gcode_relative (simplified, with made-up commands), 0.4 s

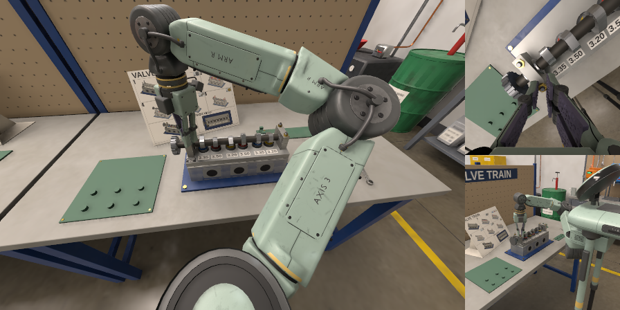R 608 77 176, 0 0 -100, -66 -75 0, 12. Base. Head -7 45. Camera 237 -10 459, 70 -9 -70, -12 -99 0

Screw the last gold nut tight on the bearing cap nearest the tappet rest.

G91 G1 X-0.2 Y-0.7 Z-0.2 A0.0 B-0.1 C-31.9 S9.5
